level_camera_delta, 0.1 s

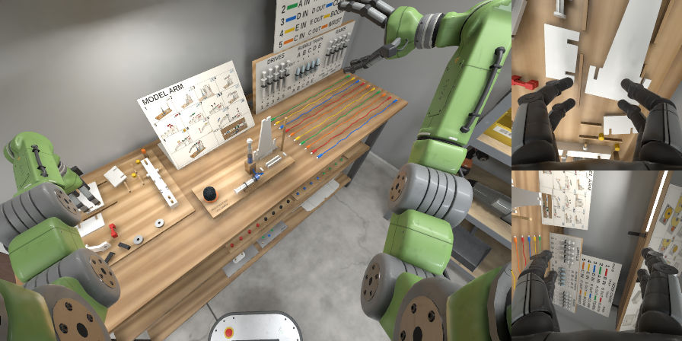R 230 255 595, -68 34 65, -33 -93 14, 126, tips 18 -74 147, 18 74 147, -18 74 147, -18 -74 147. L -592 699 400, 0 100 0, -73 0 69, 69, tips 19 43 147, 18 -43 146, -18 -42 147, -18 43 147. Base. Head -2 53. Camera 765, 0 80 60, 100 0 0

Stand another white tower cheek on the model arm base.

R498499499t500500500i500500500m500500500r500500500 L499500499500500500501t500500500i500500500m500500500 B471549475
